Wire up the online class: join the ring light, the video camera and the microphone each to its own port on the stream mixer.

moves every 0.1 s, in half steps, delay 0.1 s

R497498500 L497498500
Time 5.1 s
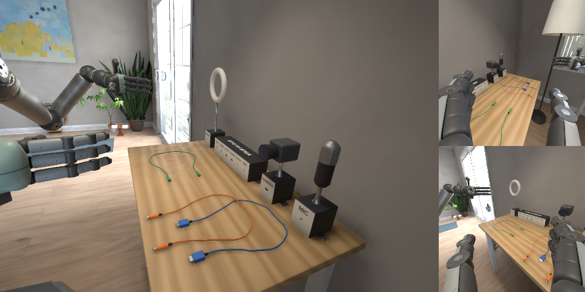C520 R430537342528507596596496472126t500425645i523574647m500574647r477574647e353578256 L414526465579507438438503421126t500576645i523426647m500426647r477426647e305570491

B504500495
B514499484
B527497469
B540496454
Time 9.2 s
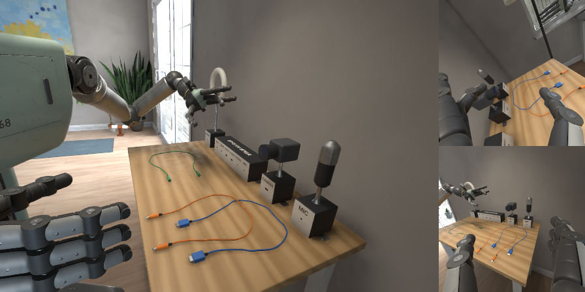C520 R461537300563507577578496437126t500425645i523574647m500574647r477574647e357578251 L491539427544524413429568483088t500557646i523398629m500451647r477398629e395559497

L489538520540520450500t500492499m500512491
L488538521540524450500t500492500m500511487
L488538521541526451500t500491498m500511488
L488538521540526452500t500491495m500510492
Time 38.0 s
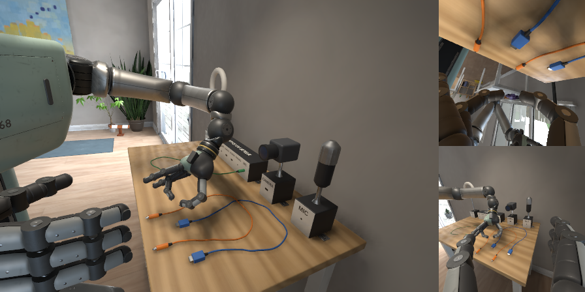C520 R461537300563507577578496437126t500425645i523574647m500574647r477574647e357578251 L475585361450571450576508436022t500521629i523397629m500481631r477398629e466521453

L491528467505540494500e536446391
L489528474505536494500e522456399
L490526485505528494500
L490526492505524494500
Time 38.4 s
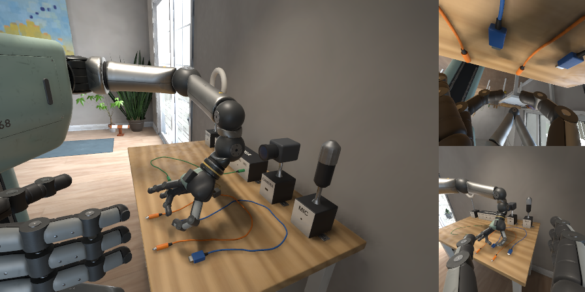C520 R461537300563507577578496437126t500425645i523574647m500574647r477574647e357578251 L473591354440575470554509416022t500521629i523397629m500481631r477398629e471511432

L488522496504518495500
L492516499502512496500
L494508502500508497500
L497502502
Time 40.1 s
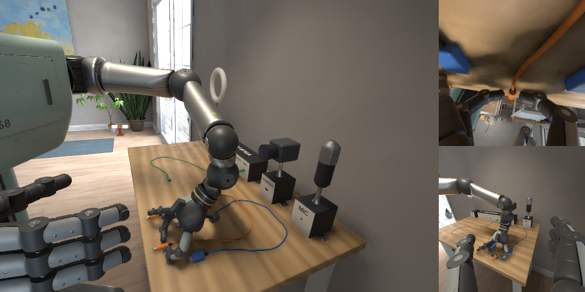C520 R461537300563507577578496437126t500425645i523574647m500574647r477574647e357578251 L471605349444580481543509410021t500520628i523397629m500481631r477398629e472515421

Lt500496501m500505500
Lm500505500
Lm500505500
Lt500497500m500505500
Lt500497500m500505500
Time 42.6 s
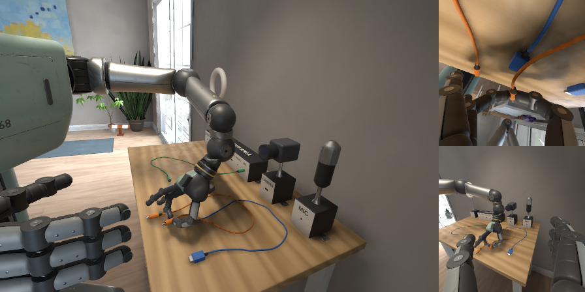C520 R461537300563507577578496437126t500425645i523574647m500574647r477574647e357578251 L473596368451580464575517436005t500514629i523414641m500491631r477423645e465517457

L507482593505440511500i500506503
L507482590504442512500
L507482593504442512500e413500603
L507480593504442512500i500504502r500499499e409496593
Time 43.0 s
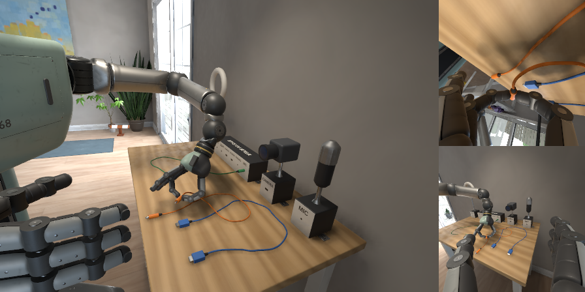C520 R461537300563507577578496437126t500425645i523574647m500574647r477574647e357578251 L475592388465578448594526476005t500514629i523418644m500491631r477424646e448518483

L507482590501442512500e407496583
L508482592499440513500
L508484592496440512500
L507490590496442512500
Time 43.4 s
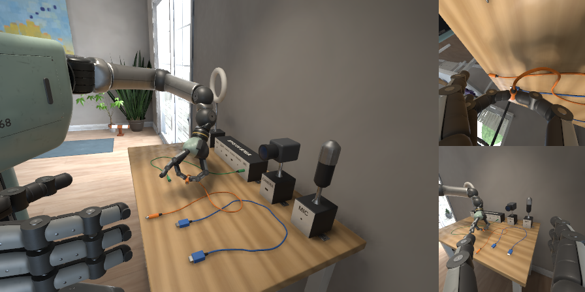C520 R461537300563507577578496437126t500425645i523574647m500574647r477574647e357578251 L477588408485576437592535519005t500514629i523421645m500491631r477423645e426517500

L508494592495442511500
L508500592495442511500
L507506593494440509500
L508504587493442507500t500490493m500516490
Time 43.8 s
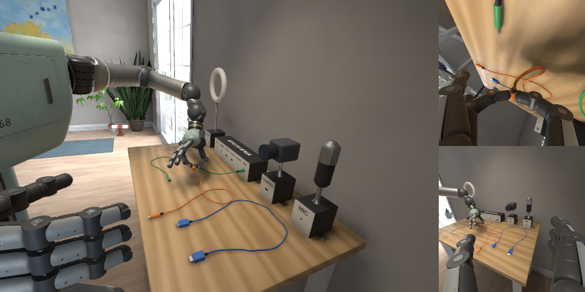C520 R461537300563507577578496437126t500425645i523574647m500574647r477574647e357578251 L480588426505573432575542551005t500514629i523422645m500491631r477423645e409516507

L507504590491440509500t500490494i500501500m500515491
L508504592490440507500t500490493m500516490e416488510
L508506592489440505500t500491494m500515491
L510504591488440504500t500489492m500518488
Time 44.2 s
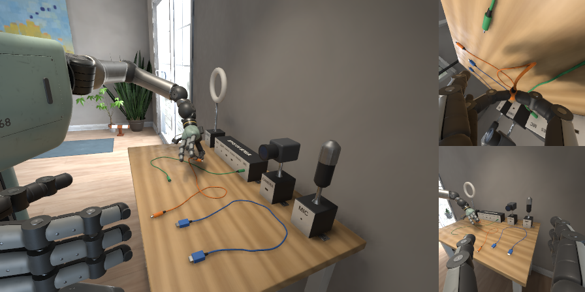C520 R461537300563507577578496437126t500425645i523574647m500574647r477574647e357578251 L483589448534570437538551577005t500514629i523423645m500491631r477423645e385511511

L507506590490440502500t500490494m500515491
L508504587490442502500t500490493m500516489
L507504583490446500500
L509504575492452499500t500488492m500519487
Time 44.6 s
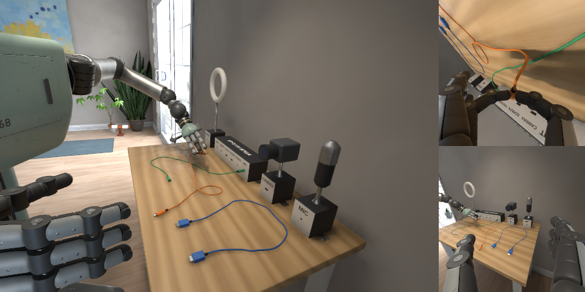C520 R461537300563507577578496437126t500425645i523574647m500574647r477574647e357578251 L485590469558566452501559581005t500514629i523423645m500491631r477423645e373509510

L514508561492458499500t500490494i500501500m500515491r500501501
L521514547490462497500t500490493m500516490
L527520532490468497500m500515490
L532522521490474497500t500490494i500499500m500515491e521520505
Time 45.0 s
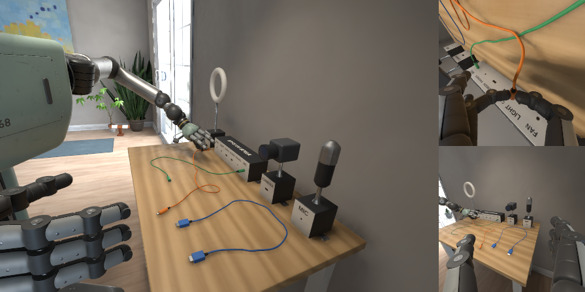C520 R461537300563507577578496437126t500425645i523574647m500574647r477574647e357578251 L490593482572562468477564573005t500514629i523424645m500491631r477423645e372510510

L529518514493480497500e522518504
L521512509495486496500r500499500
L509504506498492497500
L500500500
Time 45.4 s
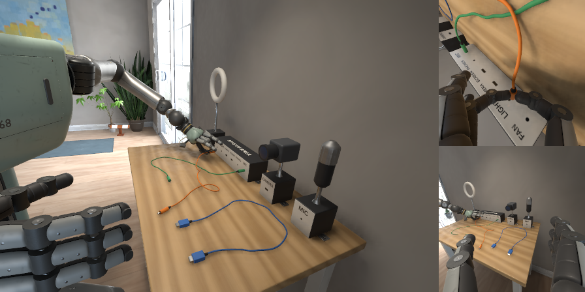C520 R461537300563507577578496437126t500425645i523574647m500574647r477574647e357578251 L496597485577559475469568566005t500514629i523422645m500491631r477423646e376512510

hold
hold
hold
hold
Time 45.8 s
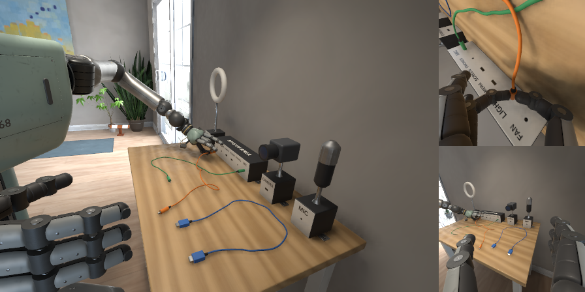C520 R461537300563507577578496437126t500425645i523574647m500574647r477574647e357578251 L496597485577559475469569566005t500514629i523423645m500491631r477422646e376512510

hold
hold
hold
hold
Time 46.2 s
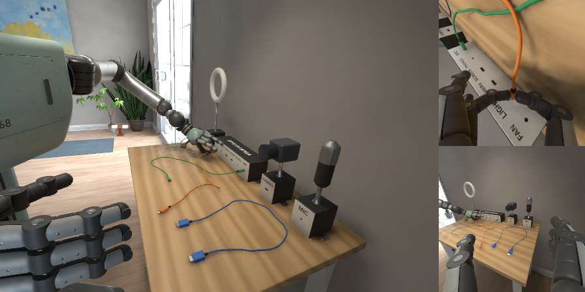C520 R461537300563507577578496437126t500425645i523574647m500574647r477574647e357578251 L496597485577559475469568566005t500514629i523423645m500491631r477422646e376512510

hold
hold
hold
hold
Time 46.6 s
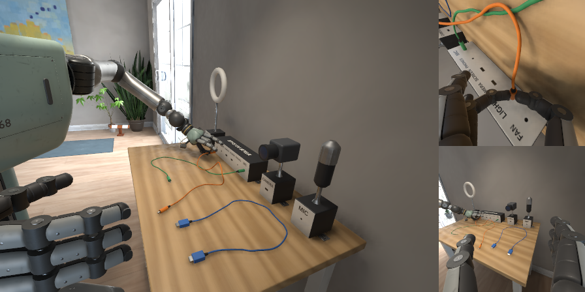C520 R461537300563507577578496437126t500425645i523574647m500574647r477574647e357578251 L496597485577559475469568566005t500514629i523423645m500491631r477422646e376512510

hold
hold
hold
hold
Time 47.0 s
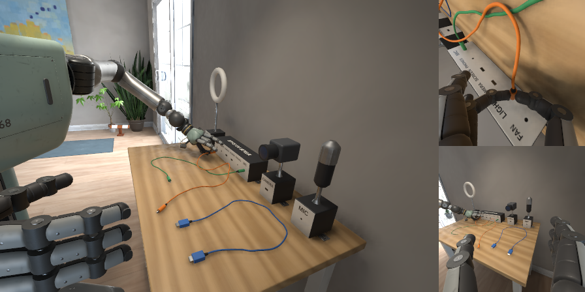C520 R461537300563507577578496437126t500425645i523574647m500574647r477574647e357578251 L496597485577559475469568566005t500514629i523423645m500491631r477422646e376512510

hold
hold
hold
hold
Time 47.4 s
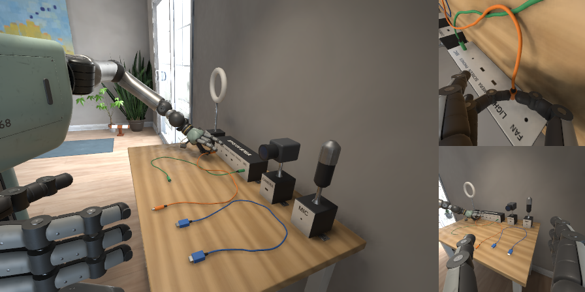C520 R461537300563507577578496437126t500425645i523574647m500574647r477574647e357578251 L496597485577559475469568566005t500514629i523423645m500491631r477422646e376512510

L495502496
L494506495
L495504496
L498500497
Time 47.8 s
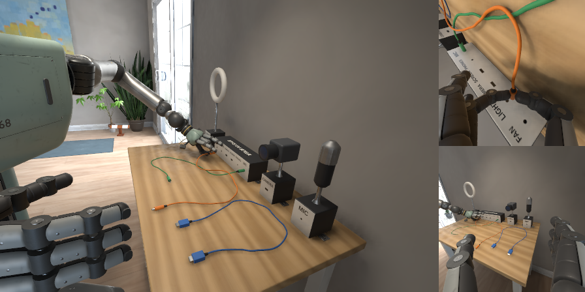C520 R461537300563507577578496437126t500425645i523574647m500574647r477574647e357578251 L495598484577559475469568566005t500514629i523423645m500491631r477422646e376512510

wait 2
Lt500489493m500517489r500499499
L503496500t500488492m500518487
L506494501498504501500t500487492m500520487r500500499
L507492500
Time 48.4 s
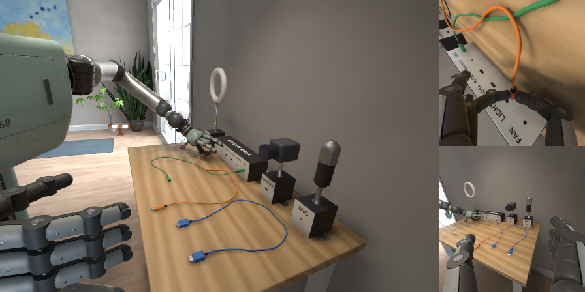C520 R461537300563507577578496437126t500425645i523574647m500574647r477574647e357578251 L495598484577559475469569566005t500514629i523423645m500491631r477422645e377513510

L507492500498504501500
L507492500501504502500
L507492500501504502500
L507494500500504500500
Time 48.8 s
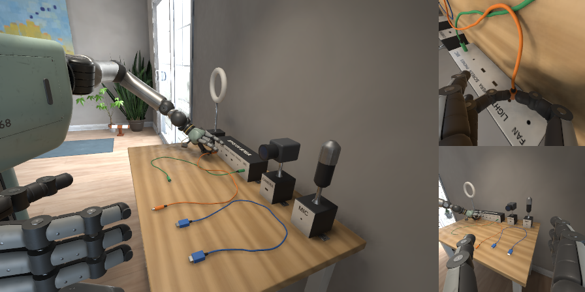C520 R461537300563507577578496437126t500425645i523574647m500574647r477574647e357578251 L497597485575560472471568567005t500514629i523423645m500491632r477422645e378513510

L507496503
L507496503500502500500
L506496501
L506496501
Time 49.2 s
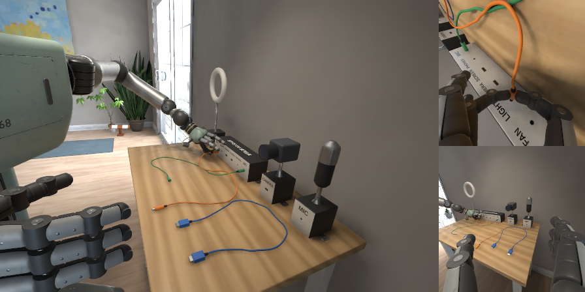C520 R461537300563507577578496437126t500425645i523574647m500574647r477574647e357578251 L499596485574560470472569567005t500514629i523423645m500491632r477422645e380513511

L504498502
L504498502
L504498502
L504498502
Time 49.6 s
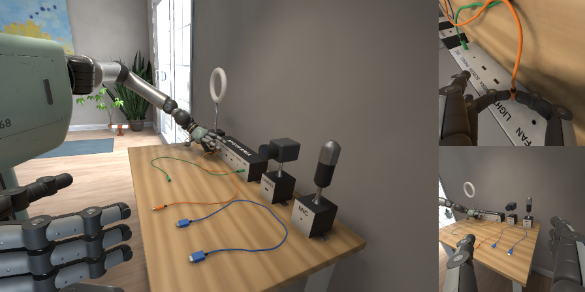C520 R461537300563507577578496437126t500425645i523574647m500574647r477574647e357578251 L501596486574560470472569567005t500514629i523423645m500491632r477422645e381513511

L502498503
Lt500486491m500522485
L502498503t500484489m500525481
L504498502t500481486m500528477
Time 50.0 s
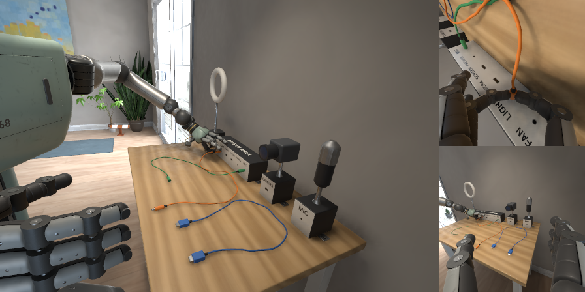C520 R461537300563507577578496437126t500425645i523574647m500574647r477574647e357578251 L501596486574560470472569567005t500514629i523423645m500491632r477422645e381513511

L505498504t500479484m500530473
Lt500478482m500533469
L505496504t500476480m500535465
L506496505
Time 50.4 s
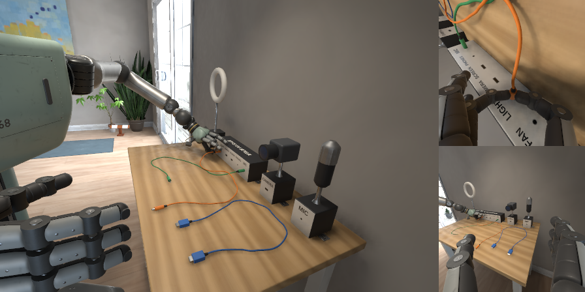C520 R461537300563507577578496437126t500425645i523574647m500574647r477574647e357578251 L501596486574560470472569567005t500514629i523423645m500491632r477422645e382513511

hold
L506496505
L509496506
hold
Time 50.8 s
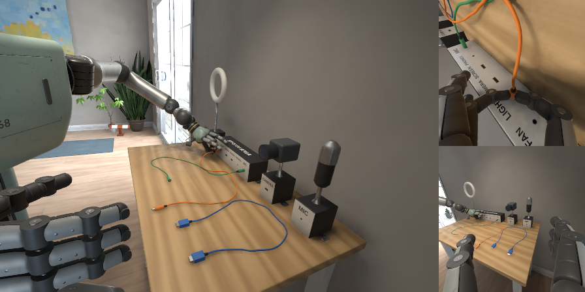C520 R461537300563507577578496437126t500425645i523574647m500574647r477574647e357578251 L502596486574560470472569567005t500513629i523423645m500491632r477422645e382513511

L510494508
hold
L500500500500500500500
L500498500
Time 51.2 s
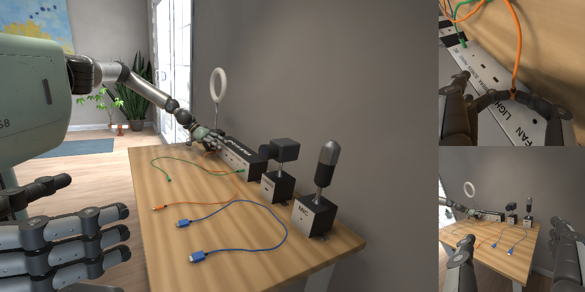C520 R461537300563507577578496437126t500425645i523574647m500574647r477574647e357578251 L502596486574560470472568567005t500513629i523423645m500491632r477422645e382513511

hold
hold
hold
L500498500
